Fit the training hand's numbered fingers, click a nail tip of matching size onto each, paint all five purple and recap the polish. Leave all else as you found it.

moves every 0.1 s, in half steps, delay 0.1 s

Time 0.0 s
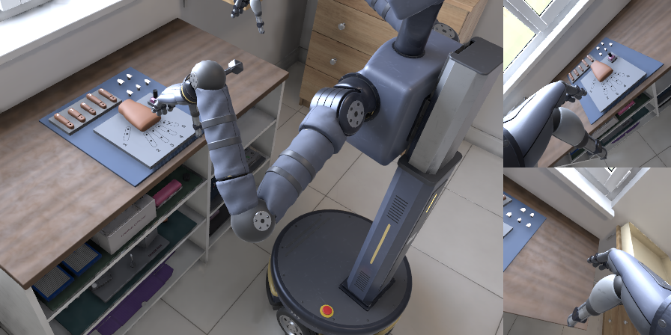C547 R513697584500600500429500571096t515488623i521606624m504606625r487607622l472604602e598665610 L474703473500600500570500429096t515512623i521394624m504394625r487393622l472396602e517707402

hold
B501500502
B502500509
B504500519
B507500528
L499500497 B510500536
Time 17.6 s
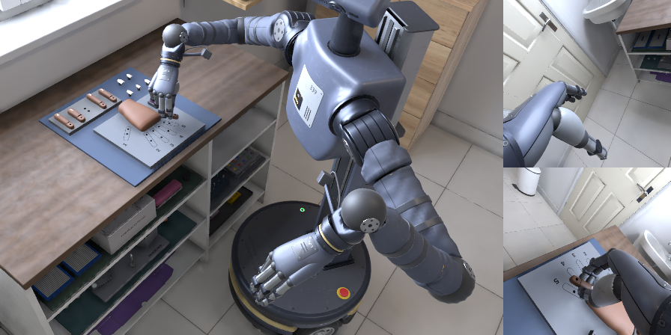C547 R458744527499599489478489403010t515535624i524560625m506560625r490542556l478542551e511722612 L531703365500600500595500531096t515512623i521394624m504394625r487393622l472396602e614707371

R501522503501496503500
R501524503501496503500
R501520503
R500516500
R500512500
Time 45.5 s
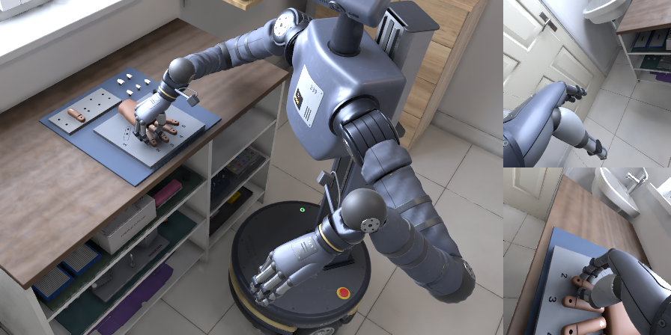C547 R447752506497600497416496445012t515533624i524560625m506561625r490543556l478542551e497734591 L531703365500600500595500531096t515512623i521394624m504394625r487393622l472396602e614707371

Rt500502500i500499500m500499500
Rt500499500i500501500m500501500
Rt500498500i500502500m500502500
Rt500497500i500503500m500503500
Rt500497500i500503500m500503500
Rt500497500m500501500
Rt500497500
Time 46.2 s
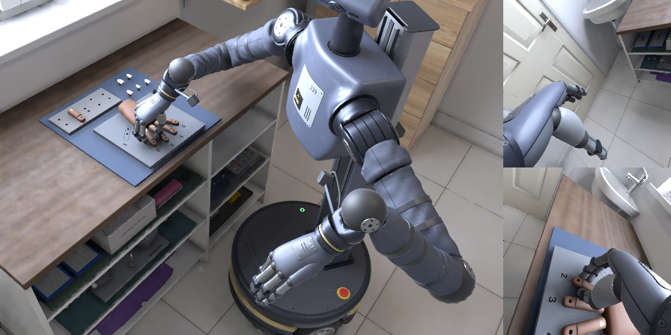C547 R447752506497600497416496445018t514531624i524564626m506565625r490543556l478542551e497734591 L531703365500600500595500531096t515512623i521394624m504394625r487393622l472396602e614707371

R498498499
R497484501t500497500
R494466504500498500500t500498500
R473448511500494500500t501500500r500498502l500499502
R449440520500490500500r500497504
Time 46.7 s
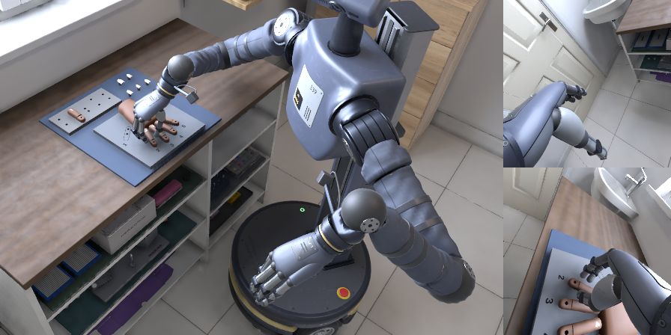C547 R446748507497600497417496445022t514528624i524565626m506565625r490543556l478542551e496733591 L531703365500600500595500531096t515512623i521394624m504394625r487393622l472396602e614707371

R425458529500488500500r500498507l501498505
R407484534500484500500l500499504
R401498537500482500500r500500504l500500503
R400500539500484500500r500500502l500500502
R401500537499484502500r500500502
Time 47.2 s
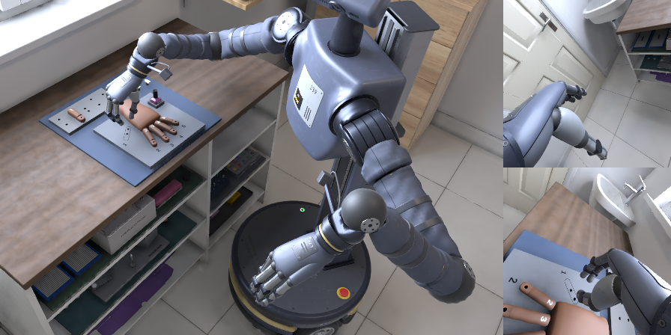C547 R425740514498600497425496434021t515528624i524565626m506565625r490540563l478540557e488724590 L531703365500600500595500531096t515512623i521394624m504394625r487393622l472396602e614707371

R402500535499482502500r500500502l500500501
R401500537502482501500l501500501
R402504538502484501500
R411520533499486502500
R428534526499488502500l500499501
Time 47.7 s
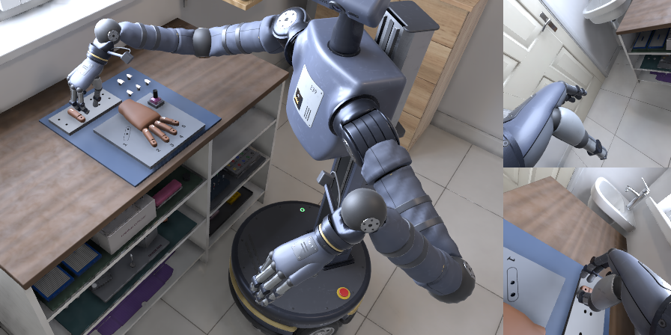C547 R398740525499600497436497423021t515528624i524565626m506565625r490540566l479540558e478717581 L531703365500600500595500531096t515512623i521394624m504394625r487393622l472396602e614707371

R459536516
R487528505
R499514502
R502504501
hold
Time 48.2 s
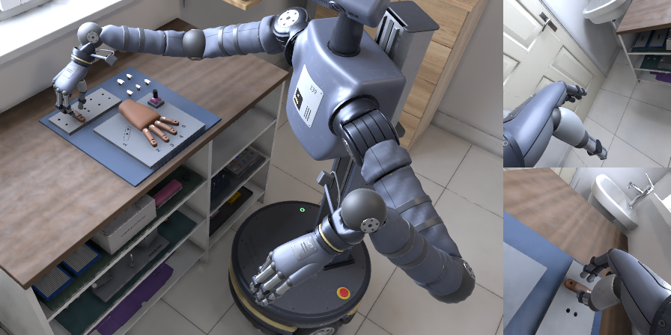C547 R388747528498600496440496420021t515528624i524565626m506565625r490540566l478539559e474715575 L531703365500600500595500531096t515512623i521394624m504394625r487393622l472396602e614707371

hold
hold
Re501510489
Re501518478
Re500520476
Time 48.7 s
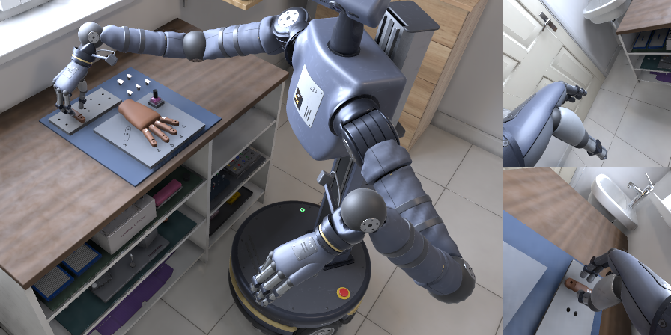C547 R388747528498600496440496420021t515528624i524565626m506565625r490540566l478539559e474716574 L531703365500600500595500531096t515512623i521394624m504394625r487393622l472396602e614707371

Re501516478
hold
hold
hold
R500512500t500498500i500502500m500503500
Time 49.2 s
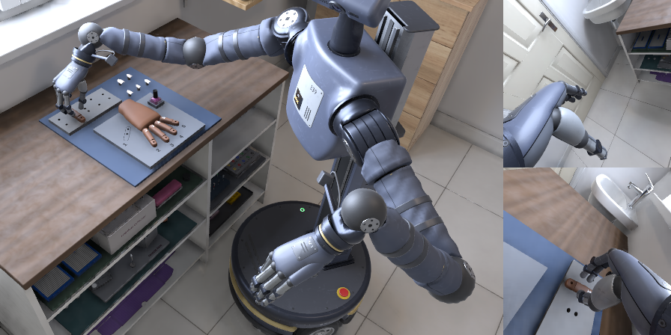C547 R388747528498600496440496420021t515528624i524565626m506565625r490540566l478539559e475719570 L531703365500600500595500531096t515512623i521394624m504394625r487393622l472396602e614707371

R500522500
R500526500i500502500
R500520500
R500512500
hold
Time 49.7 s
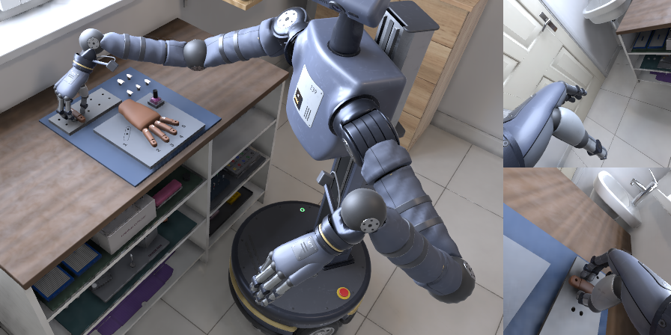C547 R388752528498600496440496420026t515527624i524567626m506568625r490540566l478539559e476721570 L531703365500600500595500531096t515512623i521394624m504394625r487393622l472396602e614707371

hold
Rt500504500i500495500m500496500
Rt500505500i500494500m500495500
Ri500494500m500495500
Rt500504500i500494500m500495500
Rt500501499i500498499m500499499
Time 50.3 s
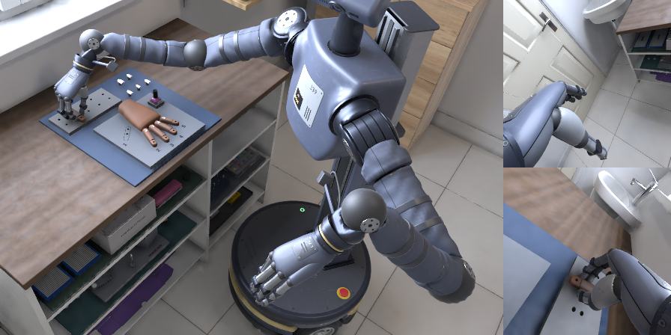C547 R388752528498600496440496420018t515530625i524562626m506563626r490540566l478539559e476721570 L531703365500600500595500531096t515512623i521394624m504394625r487393622l472396602e614707371

Rt501506498i499497498m500498498r500500499l500500499
Rt501510497i499496498m500497498r500500497l501500497
hold
R500498500t501508498r500500497l501501497
R500488500r500500497
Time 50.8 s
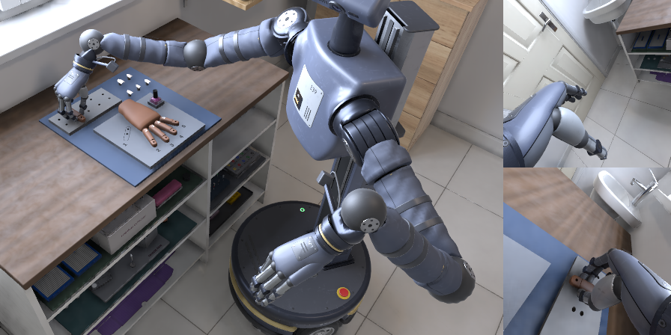C547 R388752528498600496440496420016t515530624i524561625m506562625r490540563l479539557e476721570 L531703365500600500595500531096t515512623i521394624m504394625r487393622l472396602e614707371

R503474499r500500497l500501498
R512450497500508500500
R523436493500516500500r500500497l500500498
R539442487500526500500
R551460480500534500500r500501497l500501498
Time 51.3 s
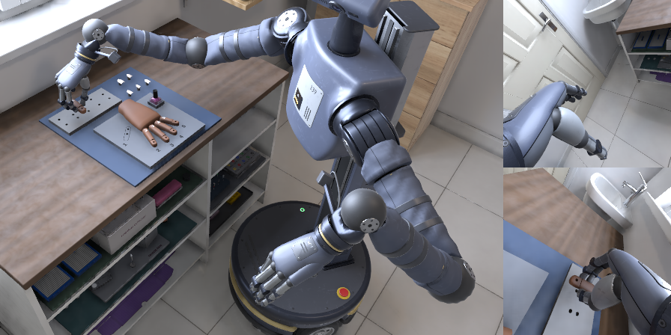C547 R391741527497600496434495425016t515530624i524561625m506562625r490540559l479540553e476720572 L531703365500600500595500531096t515512623i521394624m504394625r487393622l472396602e614707371

R556480480501536498500
R555494477499536497500
R555500477498538499500r500501499l500501499
R557500478498538499500
R557500478499538497500
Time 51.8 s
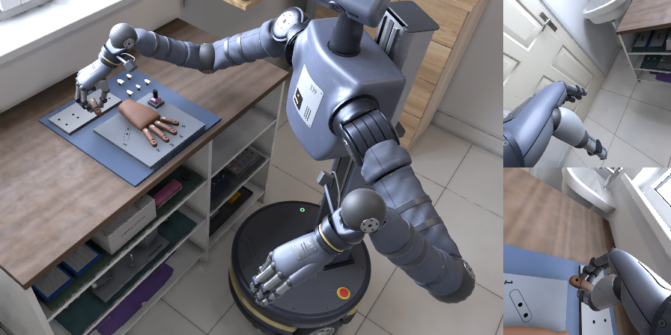C547 R407737521496600497412495453016t515530624i524561625m506562625r490541557l478542551e483728577 L531703365500600500595500531096t515512623i521394624m504394625r487393622l472396602e614707371

R557500478501538498500r499501499
R555500477500538500500
R554504479498538499500
R556516480499534497500
R554528479501528498500
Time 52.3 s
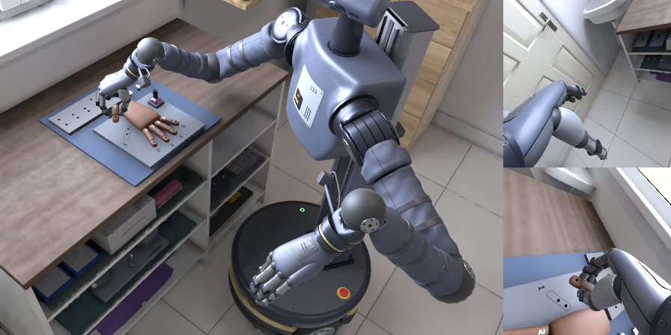C547 R422738515496600497401495487016t515530624i524561625m506562625r490542556l478542551e488735574 L531703365500600500595500531096t515512623i521394624m504394625r487393622l472396602e614707371

R533530487501518498500
R509526495
R500514500
R500504500
hold
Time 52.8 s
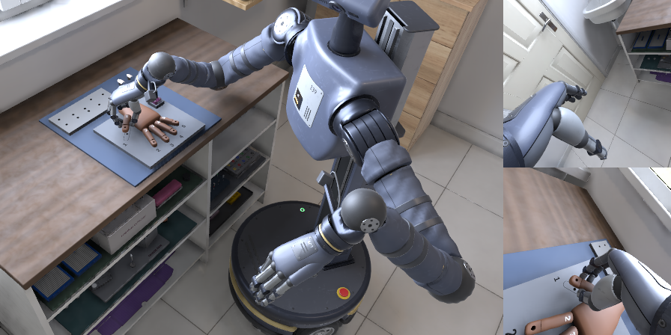C547 R428744513496600498400496498016t515530624i524561625m506562625r490542556l478542551e492740571 L531703365500600500595500531096t515512623i521394624m504394625r487393622l472396602e614707371

hold
R498512499502500501500
R498524499503500499500
R498526499503500499500
R498522499
R500518500
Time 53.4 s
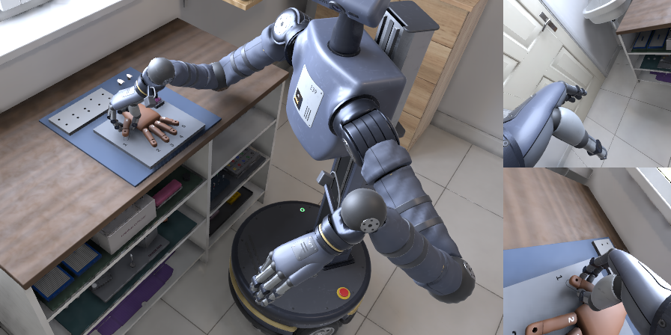C547 R427748513497600500400497498016t515530624i524561625m506562625r490542556l478542551e493741572 L531703365500600500595500531096t515512623i521394624m504394625r487393622l472396602e614707371

R502512501
R500506500
hold
hold
hold
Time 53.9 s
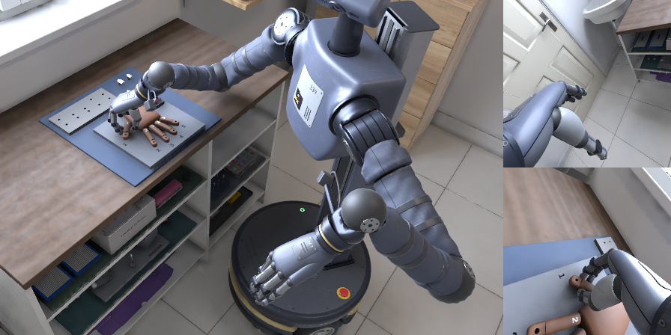C547 R427751513497600500400497498016t515530624i524561625m506562625r490542556l478542551e494742572 L531703365500600500595500531096t515512623i521394624m504394625r487393622l472396602e614707371

R500502500
R500504500
R500506500
R500506500
hold
hold
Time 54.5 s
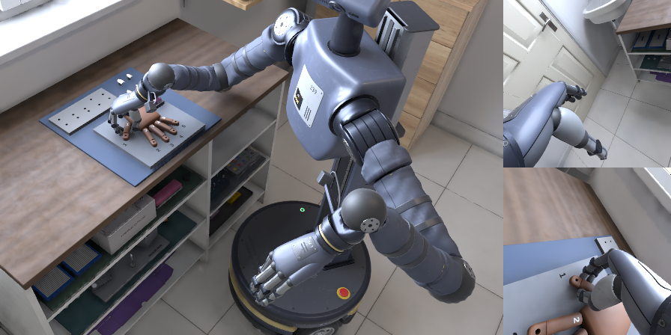C547 R427752513497600500400497498016t515530624i524561625m506562625r490542556l478542551e494742572 L531703365500600500595500531096t515512623i521394624m504394625r487393622l472396602e614707371

hold
Rt500504499i500498499m500499499
Rt501500500i500499500m500499500
Rt500498500i500502500m500502500
Rt500497500i500503500m500503500
Rt500497500i500504500m500504500
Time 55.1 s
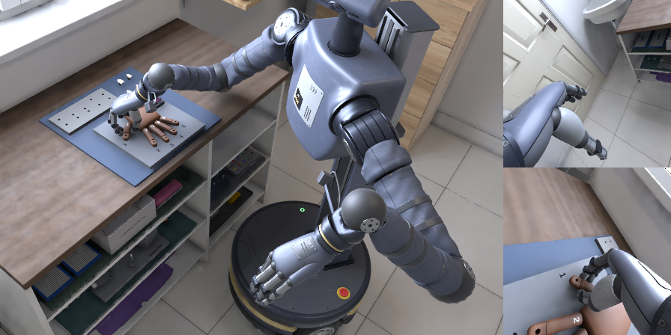C547 R427752513497600500400497498019t515528624i524562625m506563625r490542556l478542551e494742572 L531703365500600500595500531096t515512623i521394624m504394625r487393622l472396602e614707371

hold
Rt500498500
hold
R500488500
R500468500
R500452500t500501500i500502500r500500503l501498502
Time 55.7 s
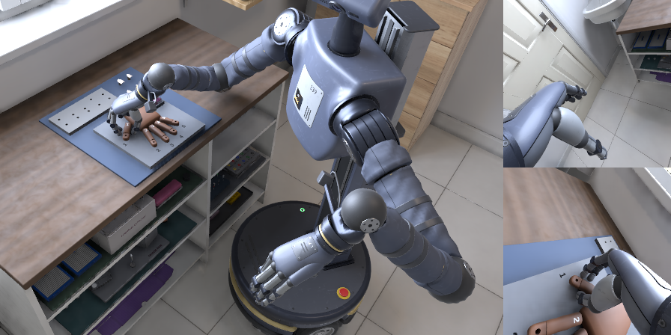C547 R427751513497600500400497498025t515526624i524566625m506567625r490542556l478542551e494742572 L531703365500600500595500531096t515512623i521394624m504394625r487393622l472396602e614707371

R502448501m500501500r500499504l500499503
R502460501t500500501r500498507l501498506
Rl500499504
Rr500500503l500500502
R499500502r500500502l500500502
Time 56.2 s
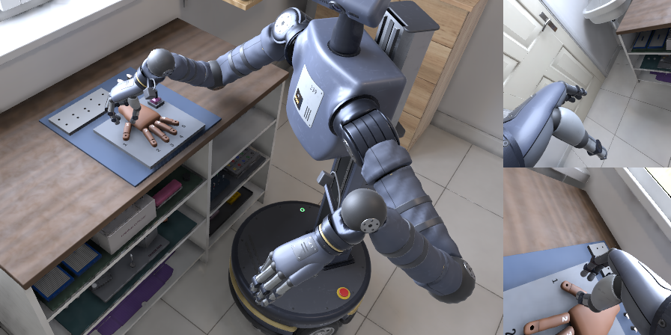C547 R428741513497600500400497498027t515526625i524568625m506568625r490540563l478540556e490739570 L531703365500600500595500531096t515512623i521394624m504394625r487393622l472396602e614707371

Rr500500502
Rr500500502
Rl501500501
Rt500496500i499506501m500496498
Rt500485501i497518502m499484486
Rt500472500i495529500m499477469
Rt500469498i495529497m500483459
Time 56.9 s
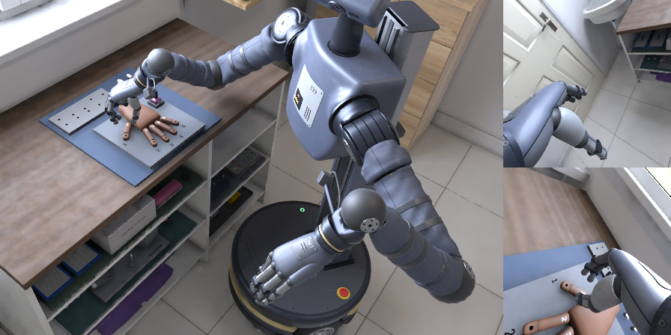C547 R428741513497600500400497498033t515520625i523576627m506561620r490541566l479540559e490739570 L531703365500600500595500531096t515512623i521394624m504394625r487393622l472396602e614707371

Rt500477497i494519496m501493467
Rm501498485
Rm500500494
hold
Rm500501498
hold
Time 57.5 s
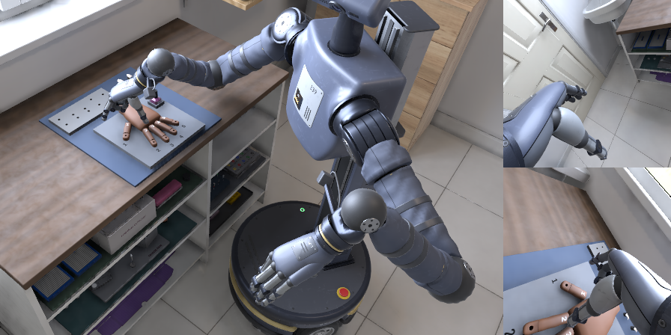C547 R428741513497600500400497498072t515488623i515605624m506544575r490541566l479540559e490739570 L531703365500600500595500531096t515512623i521394624m504394625r487393622l472396602e614707371

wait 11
R500498500t500501500i500498501
R498490508502496501500t500509502i500485502
R498482519502490501500t500513501i500483498
R495480529502486501500t500514499i500487496
R495482535504484500500t500511494i500489485
R496488538504482500500t500511488i501489485
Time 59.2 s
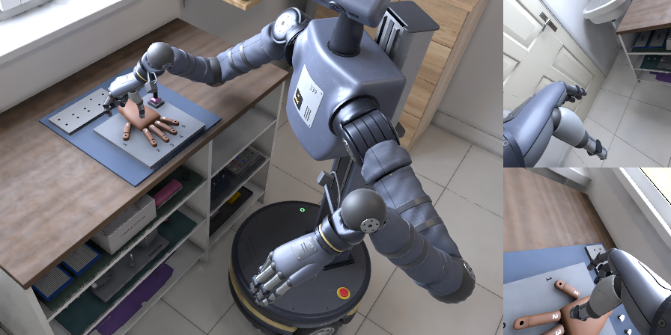C547 R427738517496600501400496491050t515501624i515588623m506544574r490541566l479540559e489737573 L531703365500600500595500531096t515512623i521394624m504394625r487393622l472396602e614707371

R495492539504480502500t501511485i501490489
R494496541504478502500t501512488i501490496
R494500541504478502500t501512493i501489499
R494502541504480502500t501509498i501495500
R494500541504480500500t501506500i500500499
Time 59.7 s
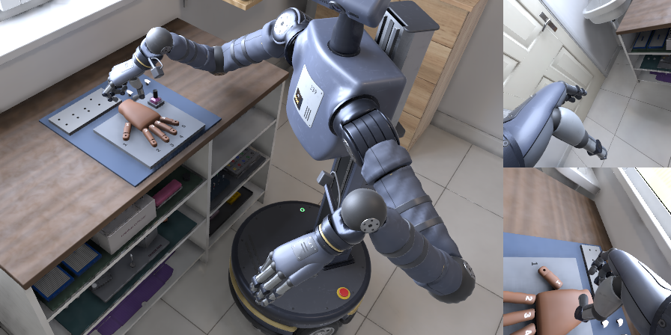C547 R425736528494600504404496472021t516520607i517569608m506544574r490541566l479540559e492734585 L531703365500600500595500531096t515512623i521394624m504394625r487393622l472396602e614707371

R494500541504480500500t500499499i500498499m500500499r500500499
R494500541504480502500t500497499i500497500m500499500r500500501
R495500539504478502500t500502500m500499500
R495500539504478502500m500500501
R494500541504480502500m500501500
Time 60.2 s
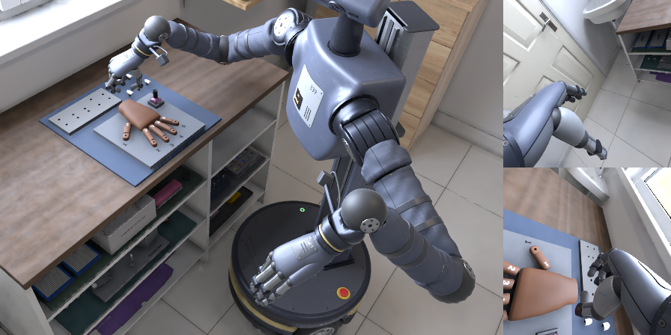C547 R424736539492599507412496454016t517523606i517566607m506543574r490541566l479540559e497730595 L531703365500600500595500531096t515512623i521394624m504394625r487393622l472396602e614707371

R494500541504480502500t500500499i500498500r500500499
R494500541504480500500t500502499i500496499m500500498r500500498l500500499
R494500541504480500500t501500500i500499500m500500501r500499500l500499500
R494504541504478502500t500503500i500498499m500500499r500500499
R493508543504478502500t500501501i499502501m500500501r500500501
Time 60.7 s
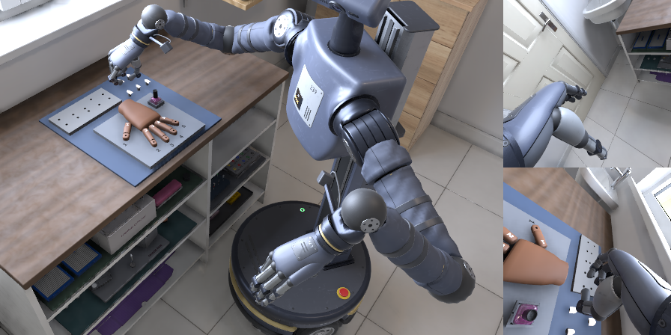C547 R422736550490599509422498437011t517527606i518563607m506543573r490540565l479539559e501726603 L531703365500600500595500531096t515512623i521394624m504394625r487393622l472396602e614707371

R494524546504478500500i500502500
R494546541504480500500
R494566531504486502500i500501500
R498576519
R500560509
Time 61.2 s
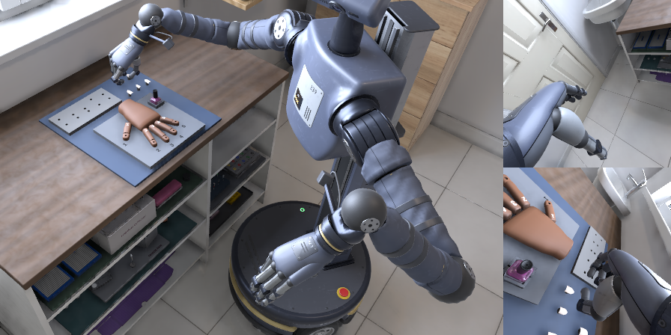C547 R420745561487599510436500424011t517528607i518566607m506543574r490540566l478539559e507725608 L531703365500600500595500531096t515512623i521394624m504394625r487393622l472396602e614707371

R501534503
R500514500
hold
hold
hold
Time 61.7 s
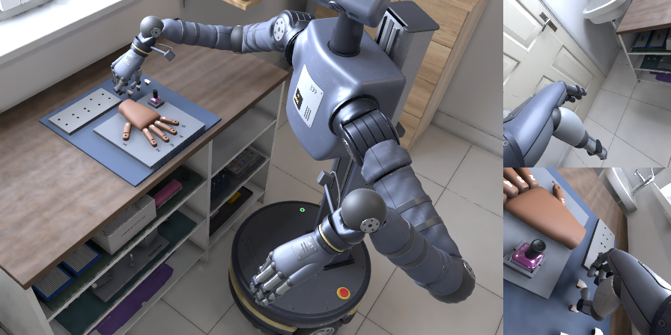C547 R420754562487599510436500423011t517528607i518566608m506543574r490540566l478539559e510728607 L531703365500600500595500531096t515512623i521394624m504394625r487393622l472396602e614707371

R500504500500498500500
R500508500
R500510500
R502510501
hold
R500502500
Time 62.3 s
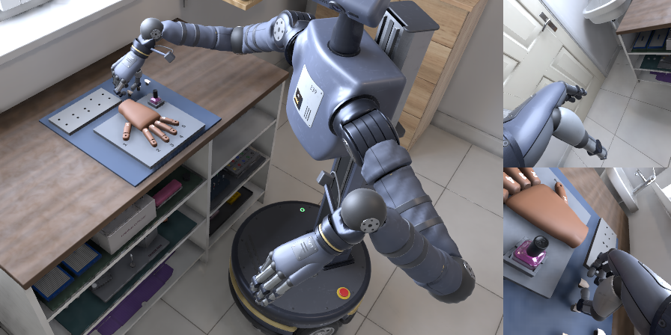C547 R420756562487599510436500423011t517528607i518566608m506543574r490540566l478539559e510728607 L531703365500600500595500531096t515512623i521394624m504394625r487393622l472396602e614707371

hold
hold
Rt501500499
Rt500505499i500496500
Ri500495500
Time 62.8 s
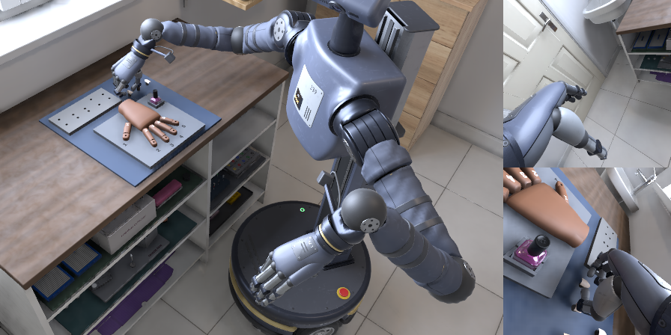C547 R420757562487599510436500423011t517529606i518566608m506543574r490540566l478539559e510728607 L531703365500600500595500531096t515512623i521394624m504394625r487393622l472396602e614707371

Rt500504500i500495500
Ri501495500
Ri501495500
Rt500502500i500495500
Rt500503500i500495500
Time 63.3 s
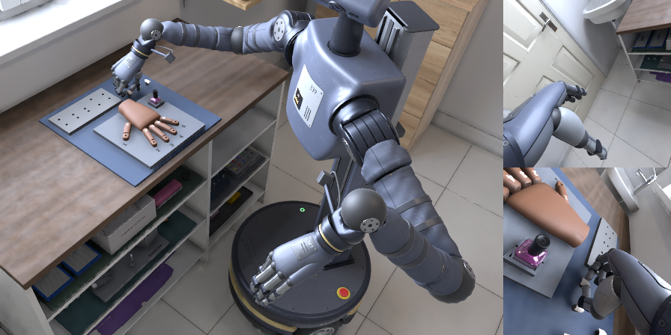C547 R420757562487599510436500423002t517534606i519558608m506543574r490540566l478539559e510728607 L531703365500600500595500531096t515512623i521394624m504394625r487393622l472396602e614707371

Rt500499500i500499500
Rt501501499i501497498m500500499r500500499
Rt501503498i501496497m500500497r500500497l501501498
Rm500500497
Rt500504498m500500497r500500497l501501497
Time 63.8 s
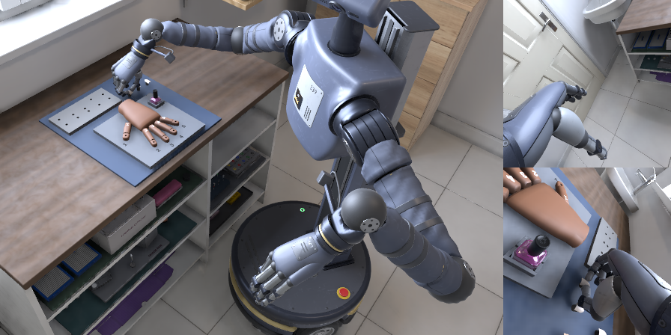C547 R420757562487599510436500423001t518534606i519556608m506543572r490540564l479539558e510728607 L531703365500600500595500531096t515512623i521394624m504394625r487393622l472396602e614707371

R500500500m500500497r500500497
R500494500m500500497r500500497l500500498
R500484500m500500497r500500497l500500498
R502470496
R505456494m500500497r500501498l500501498
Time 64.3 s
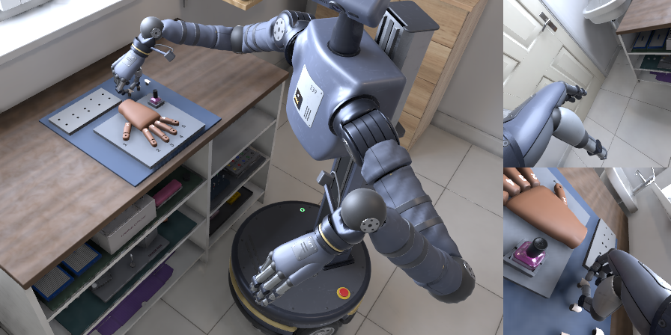C547 R420754562487599510436500423001t518534607i519556608m506543567r490540560l479540554e510728607 L531703365500600500595500531096t515512623i521394624m504394625r487393622l472396602e614707371

R512434488
R521418479501498498500
R537430460499496497500m500501499r500501499
R552454441499494497500e491498496
R562478430500494496500e495510491
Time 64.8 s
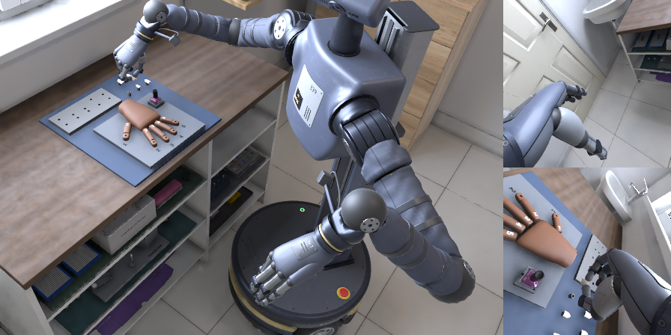C547 R427737555487599510438500422001t518534607i519556608m506544564r490541558l478541553e506722609 L531703365500600500595500531096t515512623i521394624m504394625r487393622l472396602e614707371

R565492427500494496500e497514488
R566500425499494497500
R566500425497494496500
R566500425498492495500
R566500425500492496500
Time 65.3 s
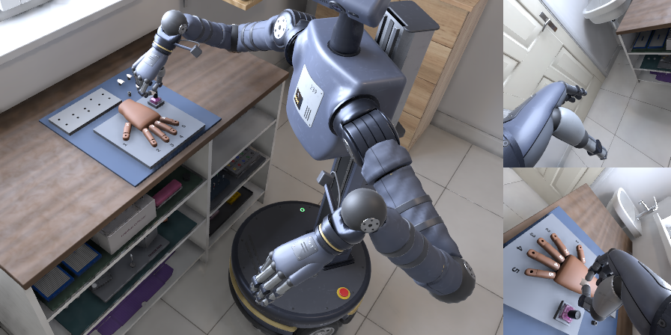C547 R445735535490599509443501418001t518534607i519556608m506544564r490542558l478541553e505726605 L531703365500600500595500531096t515512623i521394624m504394625r487393622l472396602e614707371

R563508428500494496500
R560518433499494497500
R546540449499496497500
R529558467e525536485
R514552484
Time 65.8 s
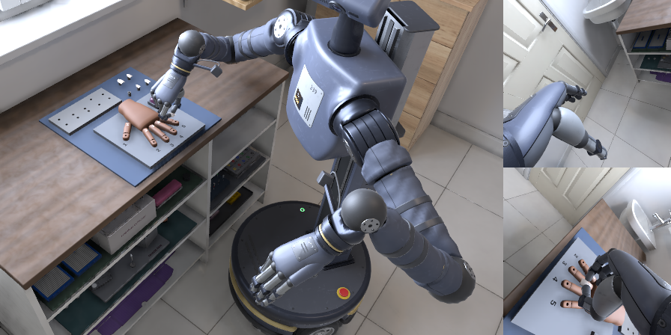C547 R460742518492599509447503415001t518534607i519556608m506544564r490542558l478541553e502732598 L531703365500600500595500531096t515512623i521394624m504394625r487393622l472396602e614707371

R504532495
R500514500
hold
hold
hold
R499508502501500503500
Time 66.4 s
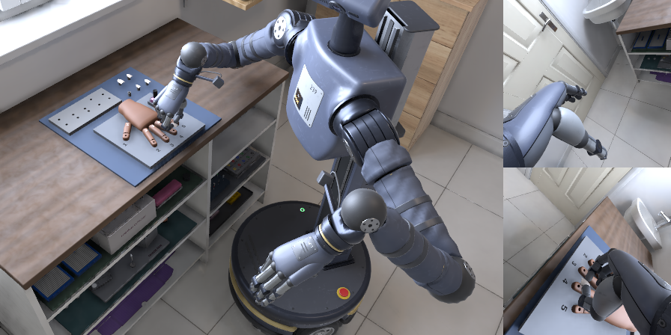C547 R461748516492599508447503415001t518534607i519556608m506544564r490542558l478541553e506736597 L531703365500600500595500531096t515512623i521394624m504394625r487393622l472396602e614707371

R501516503
R502516501
R500514500
R500512500
R500510500
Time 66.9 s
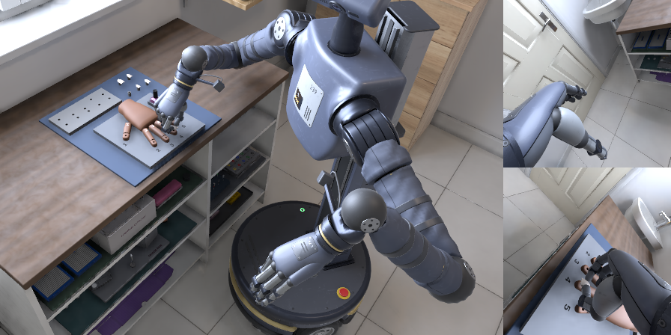C547 R461751516491599509447503415001t518534607i519556608m506544564r490542558l478541553e508737598 L531703365500600500595500531096t515512623i521394624m504394625r487393622l472396602e614707371

hold
hold
hold
hold
R497506501
